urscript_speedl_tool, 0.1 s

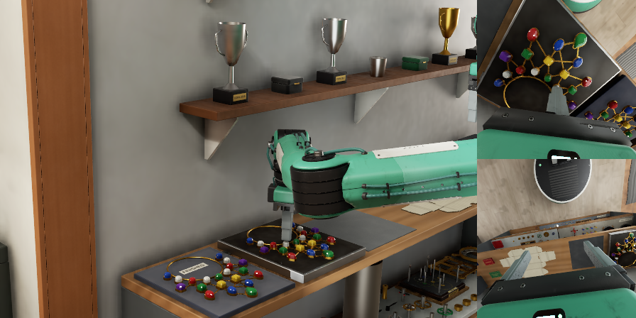R 587 359 1701, 0 100 0, -71 0 -71, 110. L 122 619 1565, -1 100 0, -26 0 -97, 0. Camera 671, 1 27 96, 100 -2 0

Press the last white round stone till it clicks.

speedl(in_tool([0.000, 0.000, 0.000, 0.00, 0.00, 0.00]), a=5) # right
rq_move(0) # right
speedl(in_tool([0.000, 0.000, 0.000, 0.00, 0.00, 0.00]), a=5) # left
rq_move(255) # left
